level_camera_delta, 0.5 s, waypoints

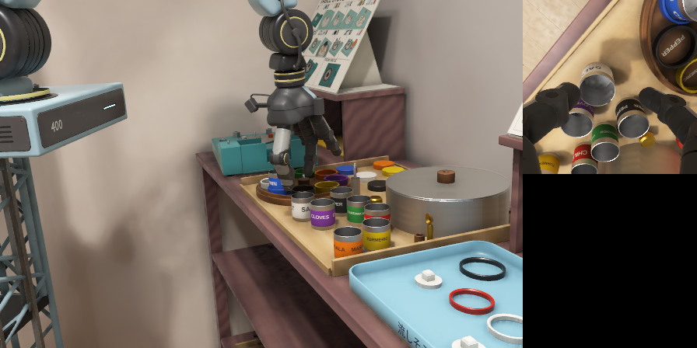R 53 299 1108, 3 100 6, 52 -7 85, 59, tips 0 -42 176, 30 124 157, 0 40 178, -30 122 160. Camera 402, -2 26 97, 100 7 0

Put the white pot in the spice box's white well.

R505514483500497500501t500499500i500499500m500500500r500503497
